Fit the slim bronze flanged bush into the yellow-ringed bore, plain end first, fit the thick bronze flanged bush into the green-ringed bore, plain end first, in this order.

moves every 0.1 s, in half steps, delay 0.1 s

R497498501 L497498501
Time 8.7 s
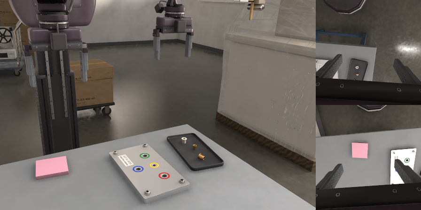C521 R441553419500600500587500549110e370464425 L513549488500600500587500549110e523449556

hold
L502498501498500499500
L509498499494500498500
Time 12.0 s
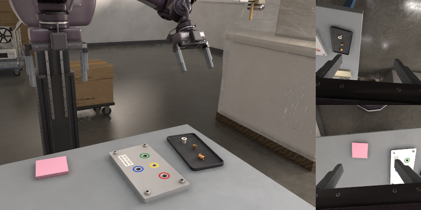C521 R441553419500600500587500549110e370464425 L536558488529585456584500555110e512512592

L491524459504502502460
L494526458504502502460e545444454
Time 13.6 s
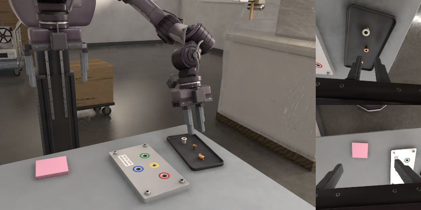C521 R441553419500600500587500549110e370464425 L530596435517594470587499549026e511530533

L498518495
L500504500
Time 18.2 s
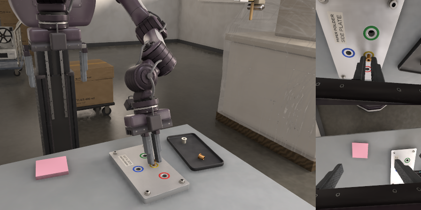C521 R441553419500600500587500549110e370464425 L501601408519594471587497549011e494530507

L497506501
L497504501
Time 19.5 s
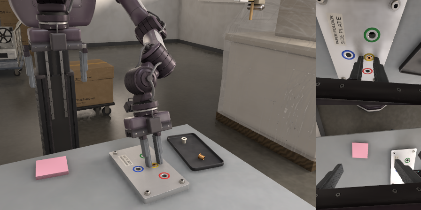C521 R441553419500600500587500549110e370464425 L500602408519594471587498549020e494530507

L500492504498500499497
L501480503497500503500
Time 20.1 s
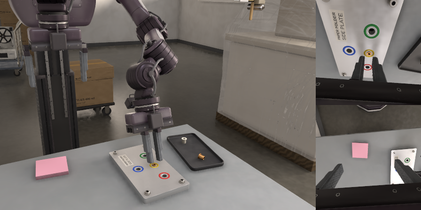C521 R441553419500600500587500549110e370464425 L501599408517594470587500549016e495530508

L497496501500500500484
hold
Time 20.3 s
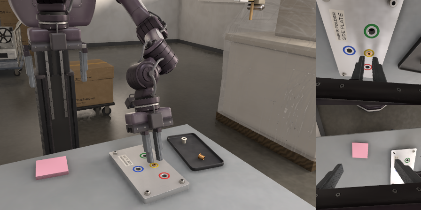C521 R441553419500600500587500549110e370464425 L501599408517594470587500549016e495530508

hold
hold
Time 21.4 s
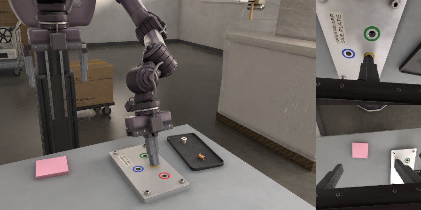C521 R441553419500600500587500549110e370464425 L501602408517594470587500549000e494530508

hold
hold
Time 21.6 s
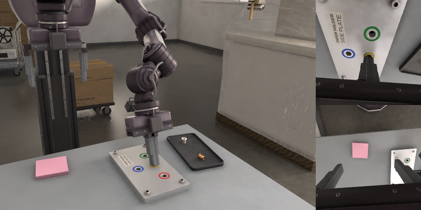C521 R440553419500600500587500549110e370464425 L501602408517594470587500549000e494530508

L502486505500500500527
L510466508498496499500
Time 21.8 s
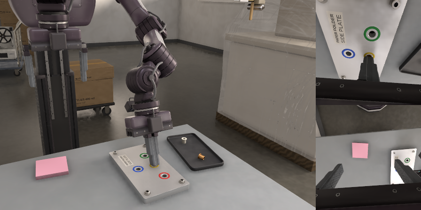C521 R441553419500600500587500549110e370464425 L501602408517594470587500549000e495530508

L530456517496486498500
L549462527493478497500
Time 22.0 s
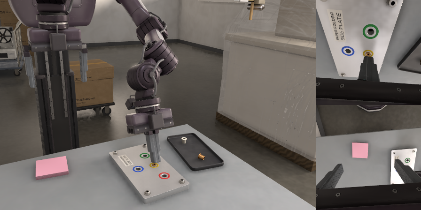C521 R441553419500600500587500549110e370464425 L503598409519593469586500551005e496530510

L563478535492474494500
L569492538492470492500e527500533
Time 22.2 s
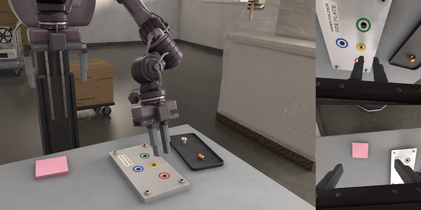C521 R440553419500600500587500549110e369464425 L509594412523592468581500559027e499532515

L571502537492470492500
L570504534492470492500
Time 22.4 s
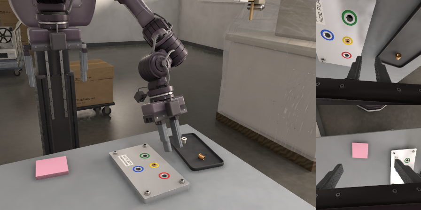C521 R441553419500600500587500549110e370464425 L517594416529590469573500568027e502532519

L564508533492472492500
L557512530492476492500
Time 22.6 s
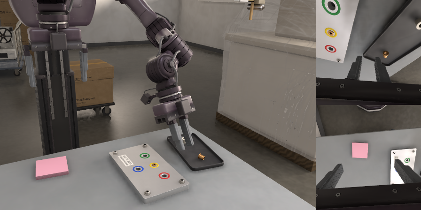C521 R441553419500600500587500549110e370464425 L525595420535589470565500576027e504532522

L536520522496484494500
L517522511499492497500
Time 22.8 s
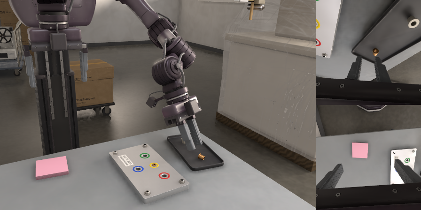C521 R441553419500600500587500549110e370464425 L531597423540587471559500581027e505532524

L505514504
hold
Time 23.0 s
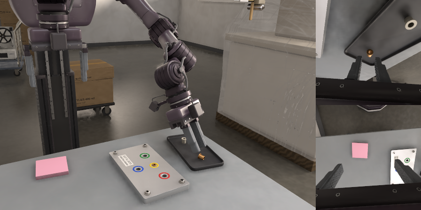C521 R441553419500600500587500549110e370464425 L532599423541587472557500582027e505532524

hold
hold
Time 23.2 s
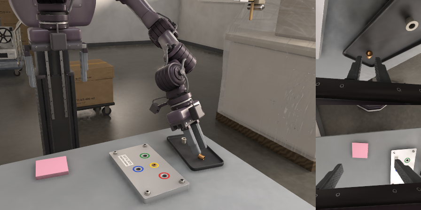C521 R441553419500600500587500549110e370464425 L532600423541587472557500582027e505532524

L498512504500500500497
L500524504
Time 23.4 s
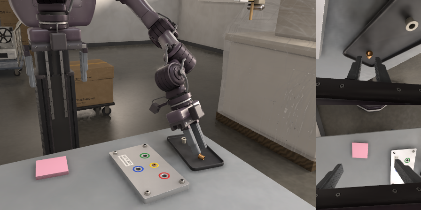C521 R441553419500600500587500549110e370464425 L532601423541587472557500582027e505532524

L498522504
L497512501
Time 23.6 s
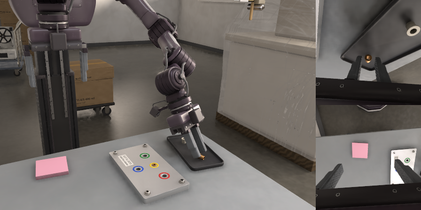C521 R441553419500600500587500549110e370464425 L532604423541587472557500582024e505533524

hold
hold
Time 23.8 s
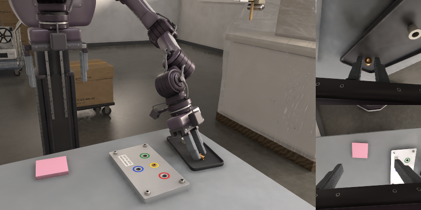C521 R441553419500600500587500549110e370464425 L532605423541587472557500582024e504533524

L499498502498500499497
L499498502
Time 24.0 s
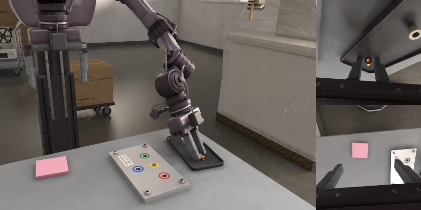C521 R441553419500600500587500549110e370464425 L532604423541587471557500582021e505533524

L497498503501500498497
hold
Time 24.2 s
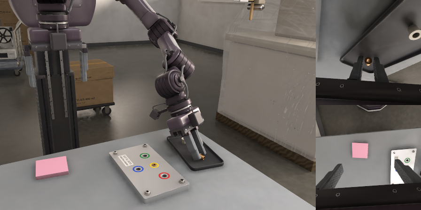C521 R441553419500600500587500549110e370464425 L532605424541587471557500582018e505533524

L497498501500500500497
hold
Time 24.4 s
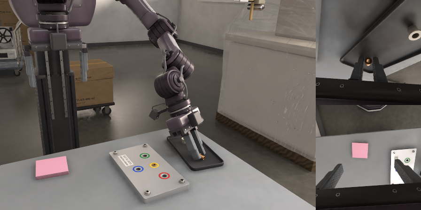C521 R441553419500600500587500549110e370464425 L532605423541587472557500582016e504533524

L499496502500500500497
hold
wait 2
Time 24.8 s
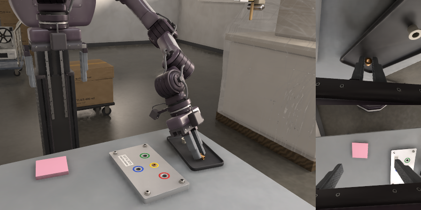C521 R441553419500600500587500549110e370464425 L532604423541587472557500582015e505533524

L497474501500498500500
L495452502501496503500
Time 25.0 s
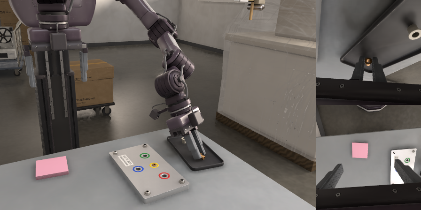C521 R441553419500600500587500549110e370464425 L532603423541587472557500582015e505533524

L487446501506490511500e488494471
L478454500510482517500
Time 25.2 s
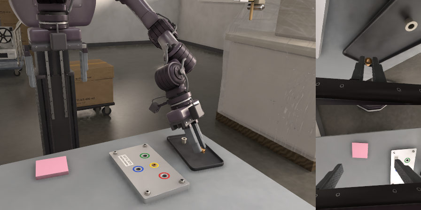C521 R441553419500600500587500549110e370464425 L531597424539589475554500584015e504533523

L475470498513478521500
L472492499514476523500
